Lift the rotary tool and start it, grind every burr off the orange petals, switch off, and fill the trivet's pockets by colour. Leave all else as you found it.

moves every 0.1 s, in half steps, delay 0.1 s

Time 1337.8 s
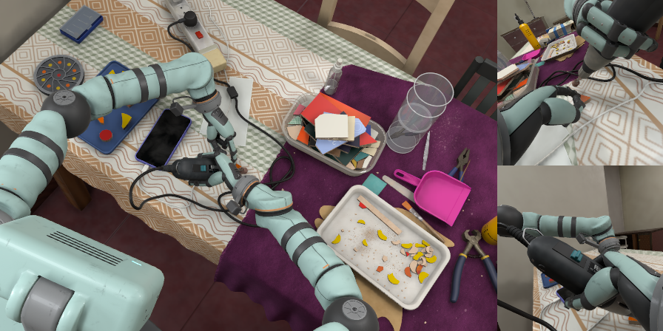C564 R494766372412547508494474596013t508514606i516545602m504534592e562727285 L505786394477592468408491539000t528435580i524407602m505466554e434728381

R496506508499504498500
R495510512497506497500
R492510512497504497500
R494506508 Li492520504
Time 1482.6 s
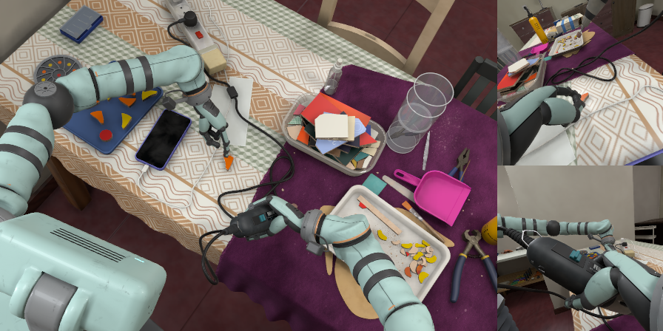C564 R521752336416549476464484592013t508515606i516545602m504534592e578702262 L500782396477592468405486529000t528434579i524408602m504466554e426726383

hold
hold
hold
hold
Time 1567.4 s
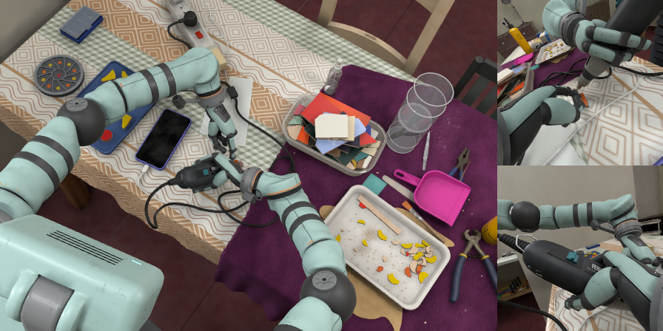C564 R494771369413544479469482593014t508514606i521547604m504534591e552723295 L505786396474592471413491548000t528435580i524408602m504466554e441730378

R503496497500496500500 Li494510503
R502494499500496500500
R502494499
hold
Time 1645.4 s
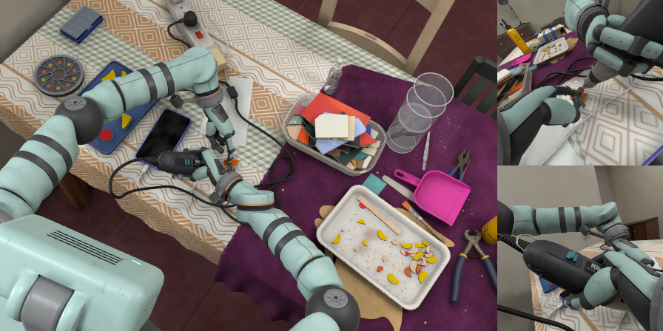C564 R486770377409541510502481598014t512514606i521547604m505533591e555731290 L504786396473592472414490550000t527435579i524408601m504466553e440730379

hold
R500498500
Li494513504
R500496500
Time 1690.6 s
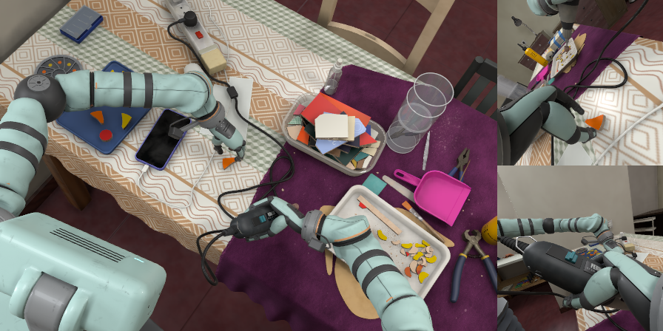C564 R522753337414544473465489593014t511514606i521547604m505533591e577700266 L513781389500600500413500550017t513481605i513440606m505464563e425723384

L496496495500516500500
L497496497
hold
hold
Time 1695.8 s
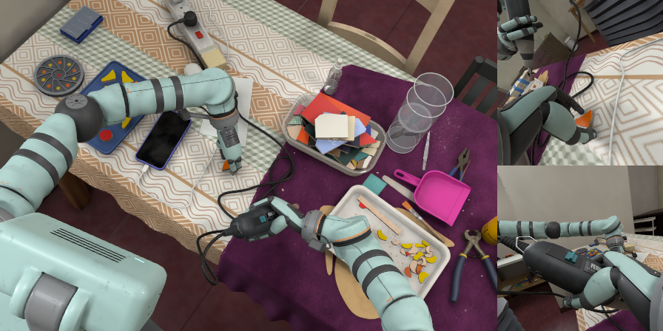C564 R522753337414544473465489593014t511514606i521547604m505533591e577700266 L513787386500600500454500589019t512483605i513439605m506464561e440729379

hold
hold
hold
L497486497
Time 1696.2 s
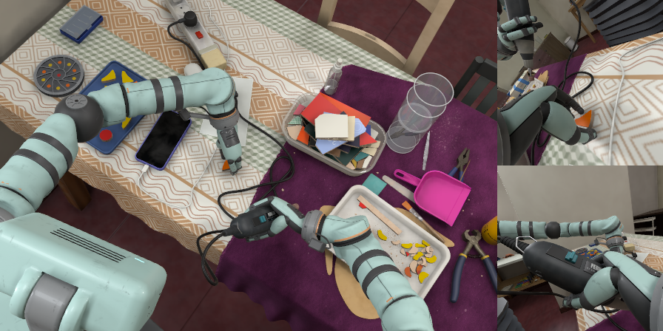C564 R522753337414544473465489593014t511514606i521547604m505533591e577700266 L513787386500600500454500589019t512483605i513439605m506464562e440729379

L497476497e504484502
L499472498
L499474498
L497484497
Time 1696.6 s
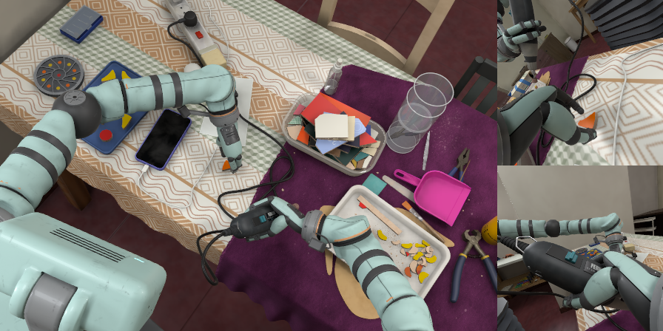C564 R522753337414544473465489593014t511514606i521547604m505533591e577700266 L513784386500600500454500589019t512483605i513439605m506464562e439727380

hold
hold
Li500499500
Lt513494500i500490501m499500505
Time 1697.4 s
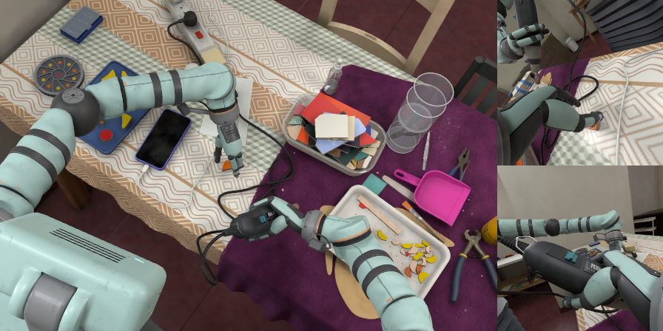C564 R522753337414544473465489593014t511514606i521547604m505533591e577700266 L513782386500600500454500589019t545465600i514412603m504454591e439726380

Lt490465473i505488490
Lt492484487i503494495m501489492
Lt494496499i502500501m500505504
Lt495505507i502508508m500546517
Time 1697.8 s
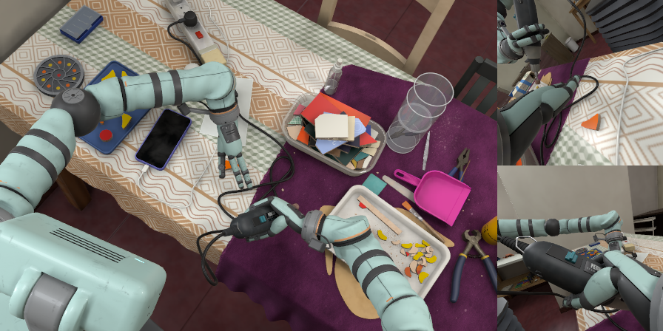C564 R522753337414544473465489593014t511514606i521547604m505533591e577700266 L513782386500600500454500589024t551415563i522383585m503375590e439726380

Lt490512513i502518514m501581495
Lt484517514i502520513m501579461
Lt484514509i501512507m500544449
Lt487507504i500509504
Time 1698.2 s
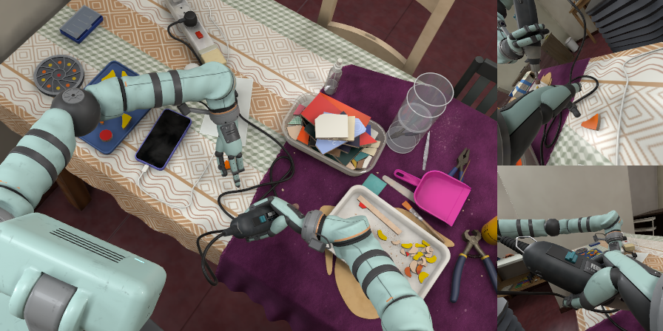C564 R522753337414544473465489593014t511514606i521547604m505533591e577700266 L513782386500600500454500589000t537428577i524401599m504464577e439726380

Lt494502499i500506503
Lt498503500m500500496
L497496497501498502500t500503501m500500498
L496496501498492504500
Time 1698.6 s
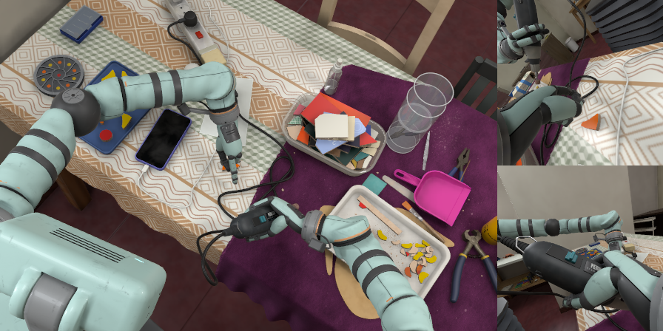C564 R522753337414544473465489593014t511514606i521547604m505533591e577700266 L513782386500600500454500589000t528433578i524407602m505466555e439726380

L491494505496484508500
L485494513492468515500
L479496518490456522500
L476496521488452526500
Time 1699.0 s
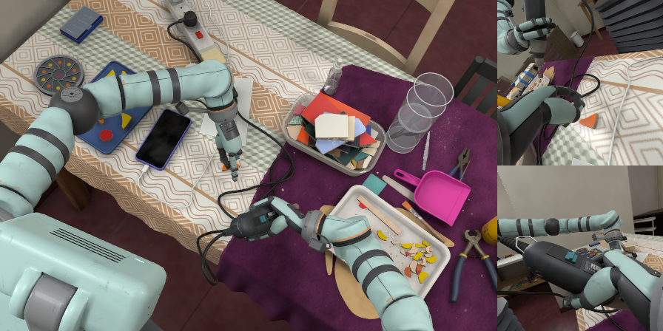C564 R522753337414544473465489593014t511514606i521547604m505533591e577700266 L512782388493600496442500582000t528434579i524408602m505466554e438725381

L478494521485450526500
L478494521487448524500e494504502
L477496519488452523500e491502502
L482498513490464519500
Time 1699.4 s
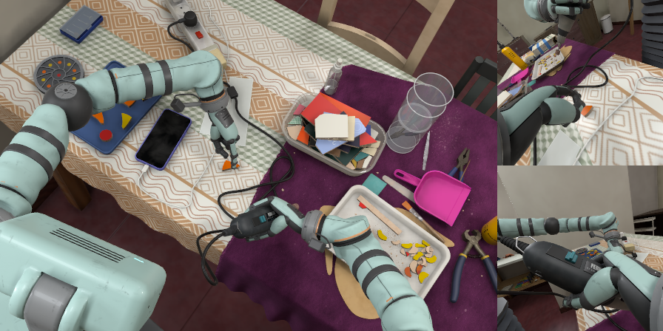C564 R522753337414544473465489593014t511514606i521547604m505533591e577700266 L506781393477595478414491551000t528434579i524408602m505466554e434724382

L487496509495478512500
L494496502497490505500
hold
hold
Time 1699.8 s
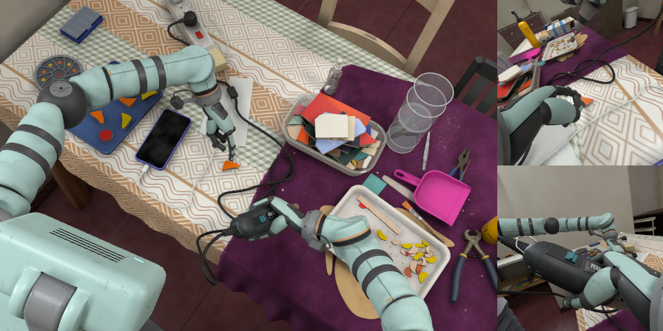C564 R522753337414544473465489593014t511514606i521547604m505533591e577700266 L504782395474592470409486538000t528434579i524408602m505466554e434723382

hold
R494496502502502499500 L497504497502500499500
R489498509 L497514500
R483498520501506502500 L497518500
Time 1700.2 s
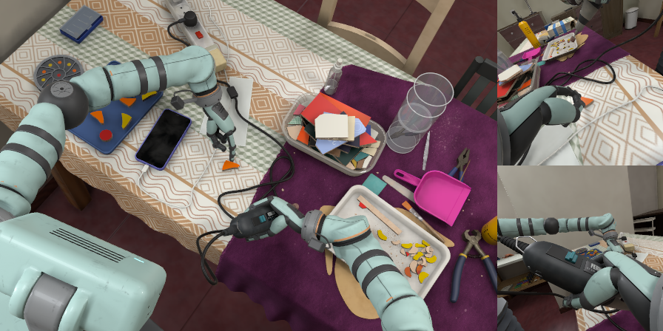C564 R521753337414544474466489593014t511514606i521547604m505533591e576701266 L504782395474592470409486538000t528434579i524408602m505466554e433724382

R476500531501508504500 L499516498501498502500
R473502533503510503500 L500514497
R472502535503510503500 L497512497502500499500
R470502536503510503500 L496514495
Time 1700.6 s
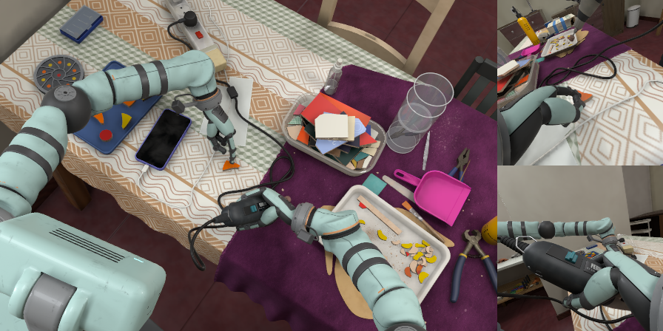C564 R516754344411542479472487595014t511514606i521547604m505533591e574705271 L504786395475592470408487537000t528434579i527406601m505466554e434726381

R471504537501510504500 L497514497
R473504539501512504500 L497514497
R474502538504512505500 Li496504502
R473502536504510505500 Li493505502
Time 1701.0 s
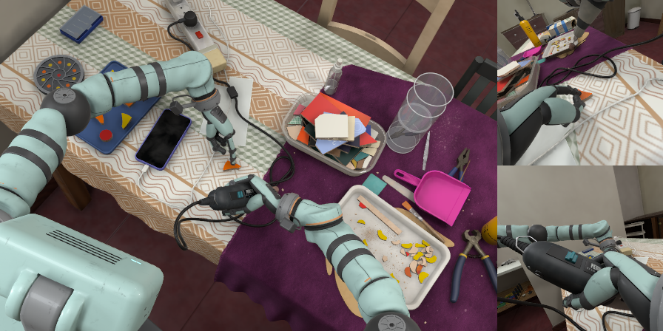C564 R510756352409539485478486596014t511514606i521547604m505533591e572709275 L504787395477592470408489537000t528434579i529404600m505466554e435727381

R473502536501510504500
R473502536501510504500 Li492506503
R476504534503510503500 Li491506503
R479504525501508502500 Li491507503
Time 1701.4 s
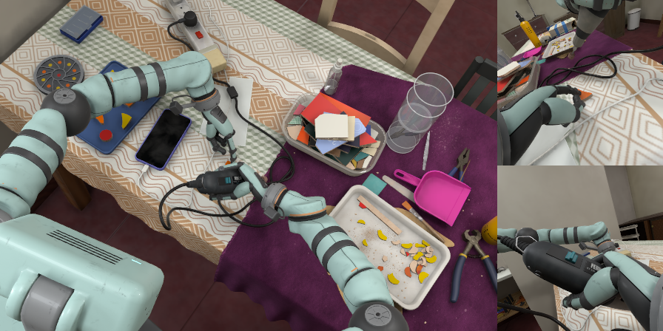C564 R504757361407535492485483597014t511514606i521547604m505533591e568714280 L504787395477592469408490537000t528434579i529404600m505466554e434727381

R484502519501506502500 Li492508503
R489504512 Li492509503
R492504509 Li491510503
R494504508
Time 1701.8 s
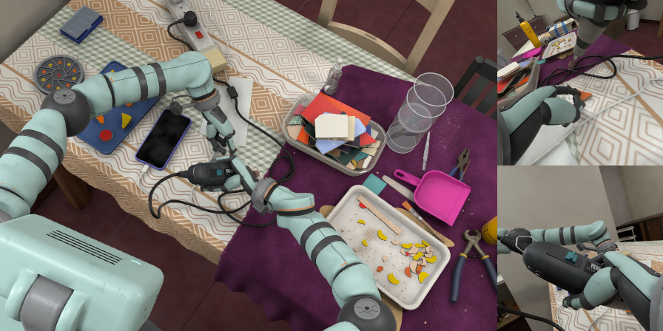C564 R500759366406534496489482598014t511514606i521547604m505533591e565719283 L504787395477592469408490538000t528434579i528405600m505466554e435727381

R492504506
R492504506 Li490509503
R494506508
R494506508 Li490510504
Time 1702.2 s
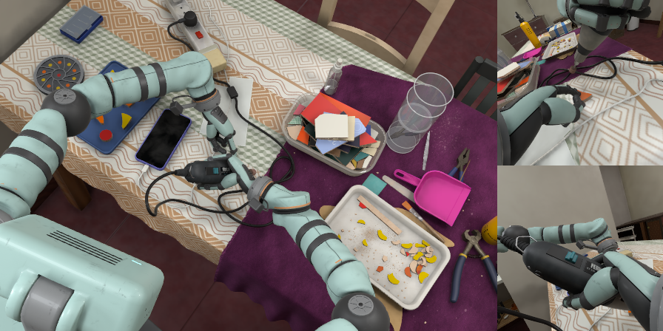C564 R499761367406534496489482598014t511514606i521547604m505533591e564720285 L504787395478592469408490538000t528434579i527405600m505466554e435727381

R492506506 Li489510504
R492506506 Li489511504
R494504508 Li489513504
R495504507 Li489514504
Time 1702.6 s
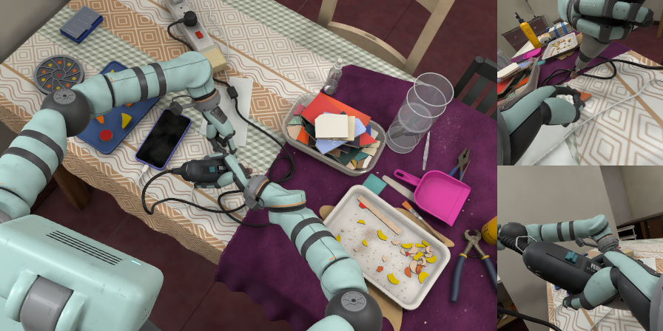C564 R497763369406534496489482598014t511514606i521547604m505533591e561722287 L504787395478592469408490538000t528434579i526405601m505466554e435727381

R495504507 Li489515505
R495502504
R497500503 Li490515504
Li490513504
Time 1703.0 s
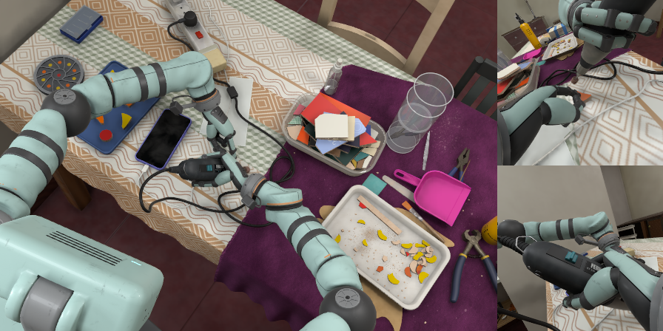C564 R496765370406534496489482598014t511514606i521547604m505533591e560723288 L505786395478592469408491538000t528434579i525406602m505466554e435727381

hold
Li490514504
Li490513503
hold
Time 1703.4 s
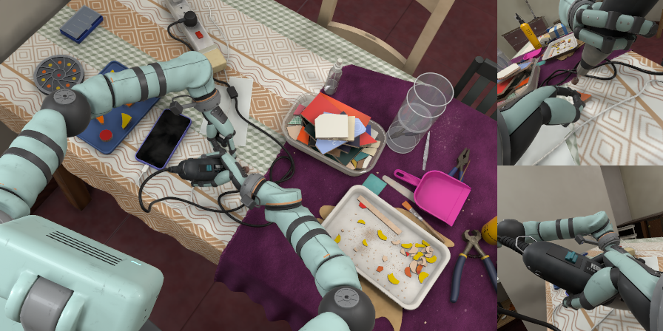C564 R495765370406534496490482598014t511514606i521547604m505533591e560724288 L505786395478592469408491538000t528434579i525406602m505466554e435727381

hold
R501498502 Li490515503
R503498503 Li490516503
hold
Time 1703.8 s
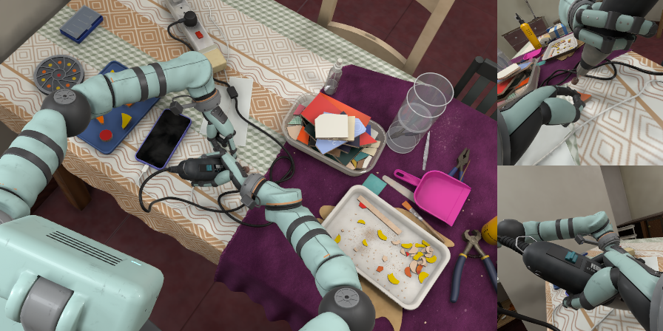C564 R496765371406534496489482598014t511514606i521547604m505533591e559724288 L505786395478592469408491538000t528434579i524406601m505466554e435727381

Li490516504
Li490517504
hold
Li491517504
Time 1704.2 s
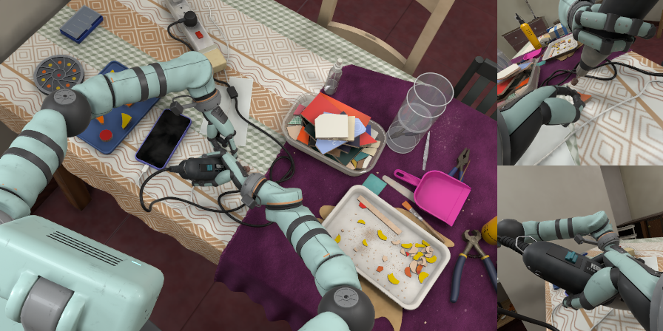C564 R496765371406534496490482598014t511514606i521547604m505533591e559724288 L505786395478593469408491538000t528434579i524407601m505466554e435727381

hold
R498502504
R495508510497500500500 Li491517504
R492508512
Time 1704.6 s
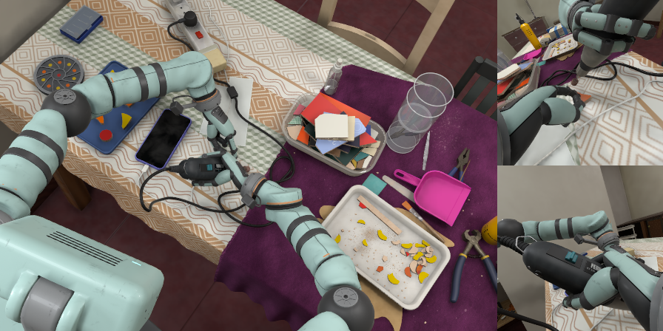C564 R496765371406534496490482598014t511514606i521547604m505533591e559724289 L505786395478593469408491538000t528434579i523407601m505466554e435727381

R492506512
R495504507 Li492517504
R495502504
Li492518505
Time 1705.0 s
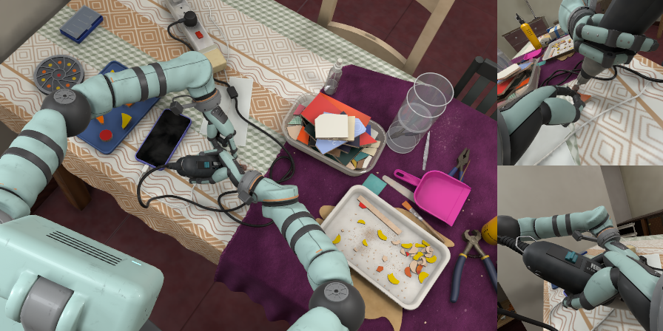C564 R494768373406534496489483598014t511514606i521547604m505533591e556726291 L505786395478593469408491538000t528434579i524407602m505466554e435727381

R498498501
hold
Li492516504
hold
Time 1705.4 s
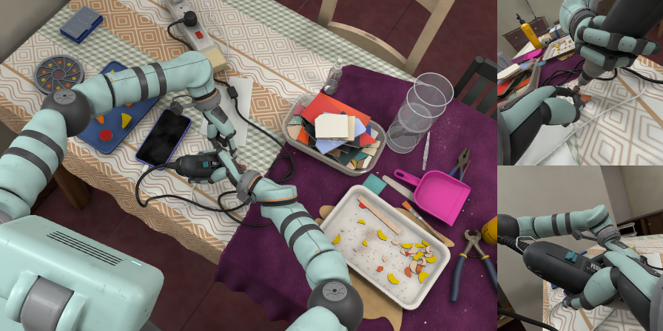C564 R494768374406534496490483598014t512514606i521547604m505533591e556726291 L505786395478593469408491538000t528434579i523408602m505466554e435727381

hold
hold
R502496499 Li493516504
R502496499500498500500
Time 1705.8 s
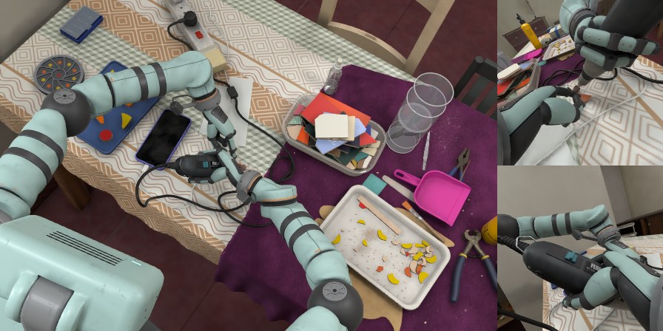C564 R494768374406534496490483598014t512514606i521547604m505533591e556726291 L505786395478593469408491538000t528434579i523408602m505466554e435727381

Li493516503
hold
hold
hold
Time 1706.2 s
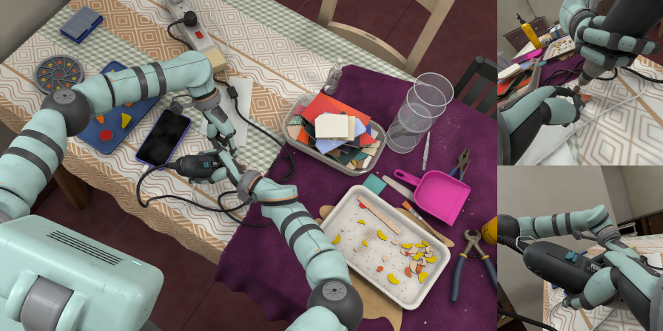C564 R494768374406534495489483598014t512514606i521547604m505533591e556726291 L505786395478593469408491538000t528434579i523408602m505466554e435727381

hold
R500496500 Li494516503
hold
Li494515503
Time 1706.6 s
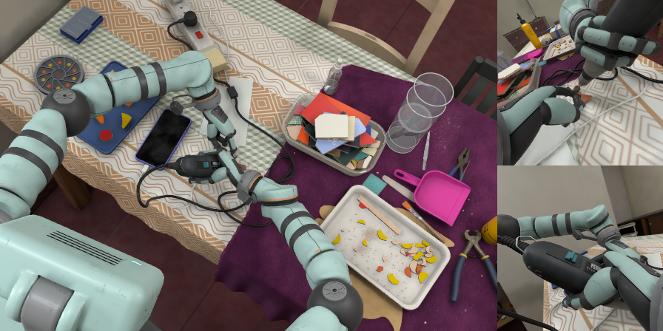C564 R494768374406533495489483598014t512514606i521547604m505533591e556726291 L505786395478593469408491537000t528434579i523408602m505466554e435727381

hold
hold
hold
hold
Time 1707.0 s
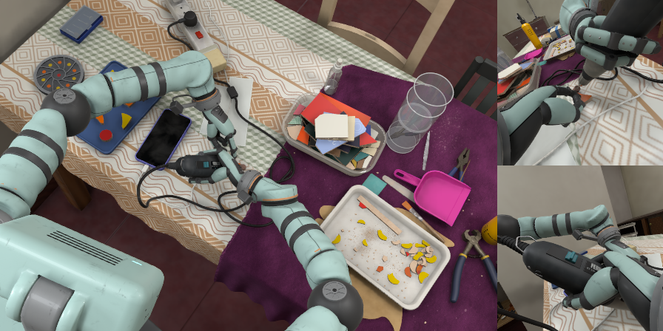C564 R494768374406533495489483598014t511514606i521547604m505533591e556726291 L505786395478593469408491537000t528434579i523409602m505466554e435727381

hold
hold
hold
Li495514503
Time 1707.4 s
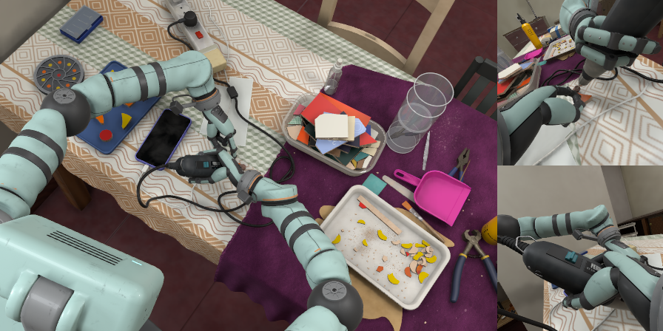C564 R494768374406533495489483598014t511514606i521547604m505533591e555726291 L505786395478593469408491537000t528434579i523409602m505466554e435727381

hold
hold
R502496499
R502496499499498498500
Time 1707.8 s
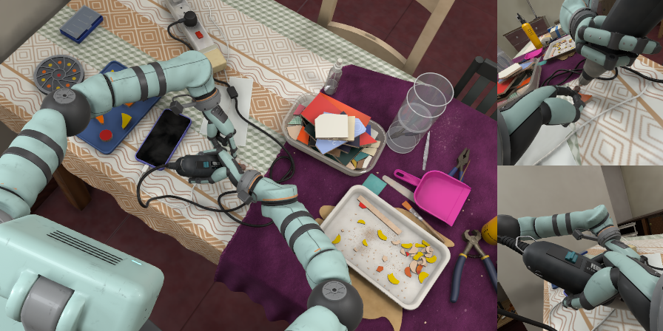C564 R494768374406533495489483598014t511514606i521547604m505533591e556726291 L505786395478593469408491537000t528434579i524409602m505466554e435727381

R503496497499496498500
hold
R502496499502498499500 Li494513503
hold
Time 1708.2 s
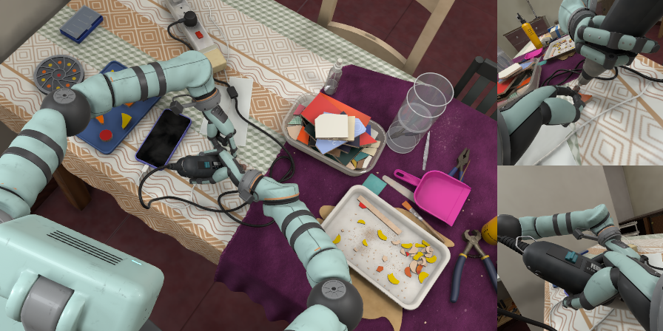C564 R494768373406534493487484598014t511514606i521547604m505533591e555725292 L505786395478593469408491537000t528434579i524409602m505466554e435727381

hold
R500496500
hold
hold
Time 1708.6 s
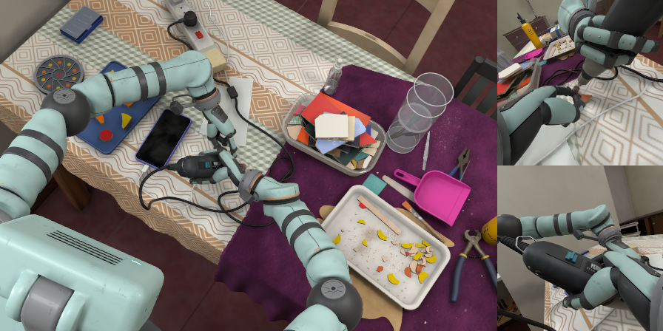C564 R494768373406534493487483598014t511514606i521547604m505533591e555725292 L505786395478593469408491537000t528434579i524409602m505466554e434727381

Li495512504
hold
Li495511503
hold
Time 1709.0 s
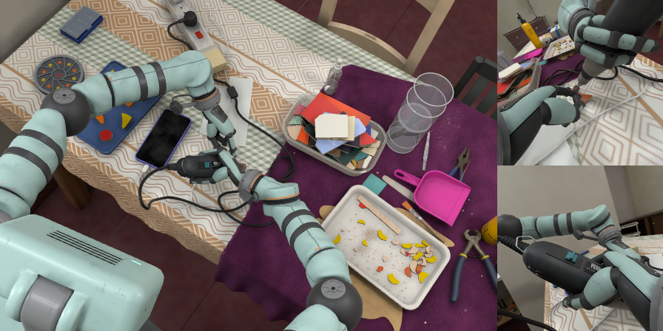C564 R494768373406534493487483598014t511514606i521547604m505533591e555725292 L505786395478593469408491537000t528434579i524409603m505466554e434727381

Li494511503
hold
hold
Li494511503
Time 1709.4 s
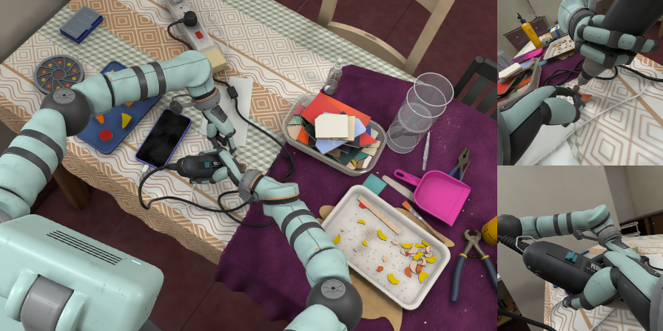C564 R494768373406534493487483598014t511514606i521547604m505533591e555725292 L505786395478593469408491537000t528434579i524409602m505466554e434727381

Li494510503
hold
hold
R499496498 Li494510502
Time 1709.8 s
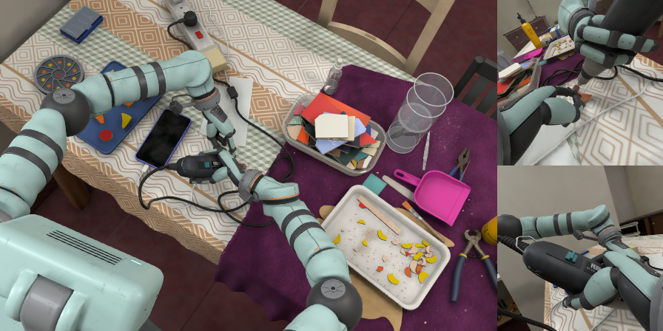C564 R494768373406534493487483598014t511514606i521547604m505533591e555725292 L505786395478593469408491537000t528434579i524408602m505466554e434727381

Li494509502
Li494510502
R499498498
hold
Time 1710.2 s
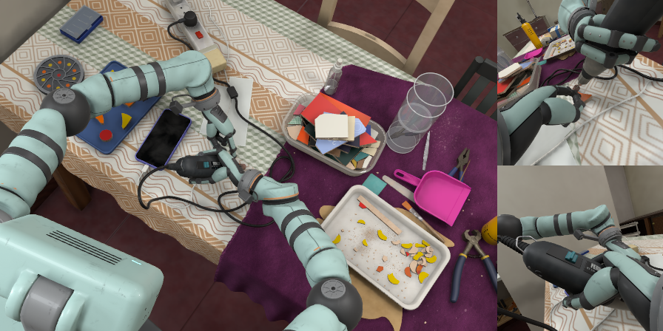C564 R494768373406534493487483598014t512514606i521547604m505533591e555725292 L505786395478593469408491537000t528434579i524408602m505466554e434727381

R497496497
R499496498
Li494511503
hold
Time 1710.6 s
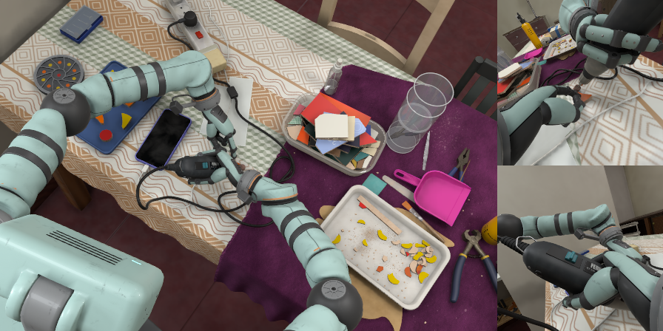C564 R494768373406534493487483598014t512514606i521547604m505533591e555725292 L505786395478593469408491537000t528434579i524408602m505466554e434727381

hold
hold
hold
hold
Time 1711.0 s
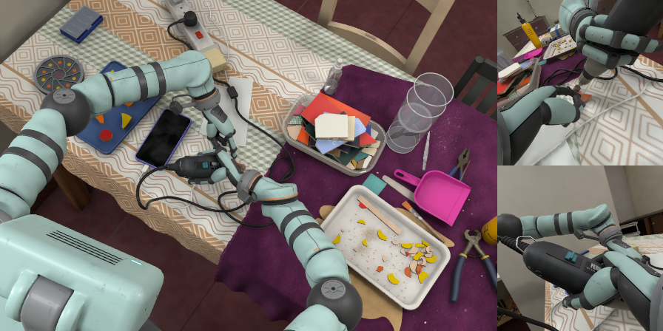C564 R494768373406534493487483598014t512514606i521547604m505533591e555725292 L505786395478593469408491537000t528434579i524408602m505466554e434727381

Li493511504
hold
Li493510503
hold
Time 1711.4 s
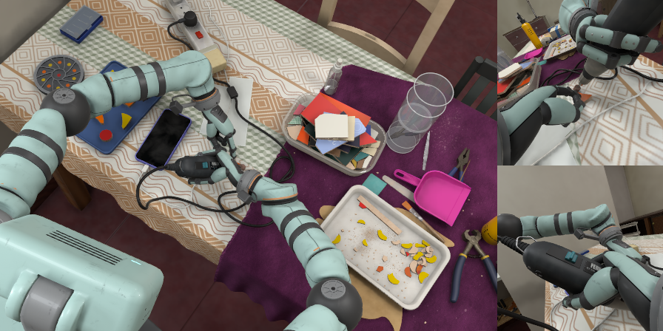C564 R493768373406534493487483598014t512514606i521547604m505533591e555725292 L505786395478593469408491537000t528434579i524408602m505466554e434727381

Li494509503
Li494510503
hold
hold
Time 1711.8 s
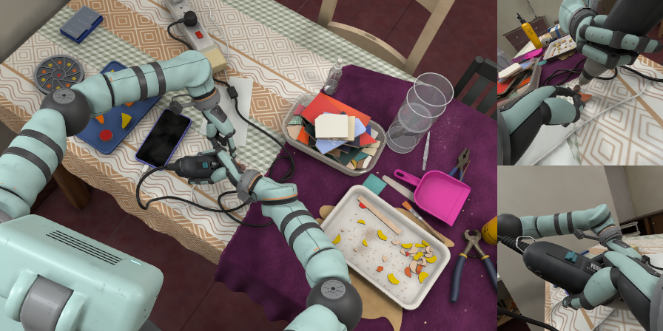C564 R493768373406534493487483598014t512514606i521547604m505533591e555725292 L504786395478593469408491537000t528434579i524408602m505466554e434727381

hold
hold
Li493509502
R502496499
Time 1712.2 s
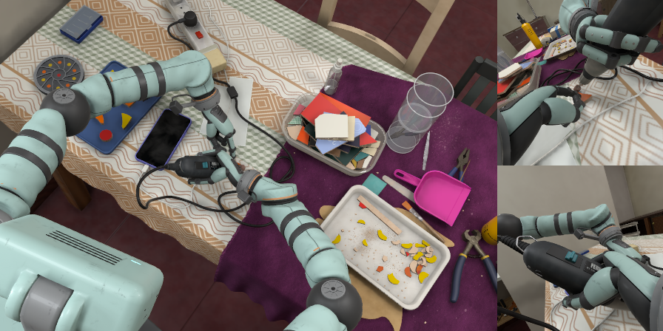C564 R493768373406534493487483598014t512514606i521547604m505533591e555725292 L504786395478593469408491537000t528434579i524408603m505466554e434727381

R502496499500498500500 Li494508502
Li494509502
hold
hold
